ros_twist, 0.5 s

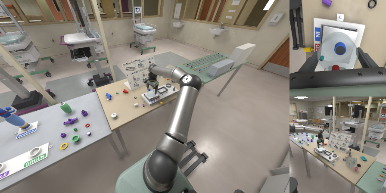R 566 -318 106, 0 1 -100, 98 21 0, 90. Base. Camera 3 107 705, 61 -38 -69, -52 -85 0

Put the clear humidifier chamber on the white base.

twist: {linear: {x: -0.002, y: -0.007, z: -0.008}, angular: {x: 0.01, y: 0.00, z: 0.08}}
gripper: {position: 0.087}
cmd_vel: {linear: {x: 0.000, y: 0.000}, angular: {z: 0.000}}
